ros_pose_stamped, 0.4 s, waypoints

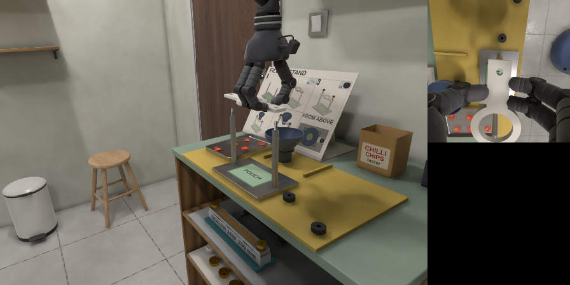R 849 -294 223, 0 0 -100, -93 38 0, 26, tips 0 -25 158, 15 23 159, -15 23 160. Base. Camera 232 -606 386, 74 58 -34, 60 -80 -5
pose: {position: {x: 0.8494, y: -0.2942, z: 0.2234}, orientation: {x: 0.558, y: -0.830, z: 0.002, w: 0.001}}
gripper: {position: 0.0257}
thumb: {thumb_x: 0.0000, thumb_y: -0.0254, thumb_z: 0.1580}
index: {index_x: 0.0152, index_y: 0.0228, index_z: 0.1593}
middle: {middle_x: -0.0152, middle_y: 0.0228, middle_z: 0.1596}
base: {forward: 0.0000, left: 0.0000, turn_left: 0.000}

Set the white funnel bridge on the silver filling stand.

pose: {position: {x: 0.8489, y: -0.2945, z: 0.2135}, orientation: {x: 0.558, y: -0.830, z: 0.008, w: 0.002}}
gripper: {position: 0.0111}
thumb: {thumb_x: 0.0000, thumb_y: -0.0113, thumb_z: 0.1510}
index: {index_x: 0.0152, index_y: 0.0105, index_z: 0.1542}
middle: {middle_x: -0.0152, middle_y: 0.0105, middle_z: 0.1543}
base: {forward: 0.0000, left: 0.0001, turn_left: 0.000}
